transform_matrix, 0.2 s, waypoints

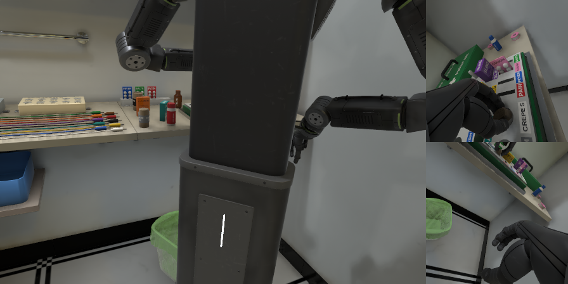R 259 -101 768, 0 0 -100, 91 42 0, 38, tips 13 14 104, 20 65 105, 6 65 105, -8 34 55, -18 33 50. L 446 189 856, -4 -3 -100, -97 24 4, 15, tips 13 -25 104, 20 -53 105, 5 -51 105, -8 -34 55, -17 -33 49. Base. Camera -613 -113 1107, 89 30 -35, 34 -94 7
right matrix: -0.423 0.906 -0.004 0.259 0.906 0.423 0.001 -0.101 0.002 -0.003 -1.000 0.768; gripper: 0.038; thumb: 0.013 0.014 0.104; index: 0.020 0.065 0.105; middle: 0.006 0.065 0.105; ring: -0.008 0.034 0.055; little: -0.018 0.033 0.050
left matrix: -0.243 -0.969 -0.044 0.446 -0.969 0.245 -0.027 0.189 0.037 0.037 -0.999 0.856; gripper: 0.015; thumb: 0.013 -0.025 0.104; index: 0.020 -0.053 0.105; middle: 0.005 -0.051 0.105; ring: -0.008 -0.034 0.055; little: -0.017 -0.033 0.049
base: 0.000 0.000 0.000

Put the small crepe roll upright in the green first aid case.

right matrix: -0.422 0.907 0.000 0.259 0.907 0.422 0.005 -0.101 0.004 0.002 -1.000 0.767; gripper: 0.039; middle: 0.005 0.064 0.105; ring: -0.008 0.035 0.054
left matrix: -0.244 -0.969 -0.042 0.446 -0.969 0.245 -0.021 0.189 0.030 0.035 -0.999 0.856; thumb: 0.013 -0.024 0.104; index: 0.020 -0.054 0.106; middle: 0.005 -0.052 0.106; ring: -0.008 -0.034 0.054
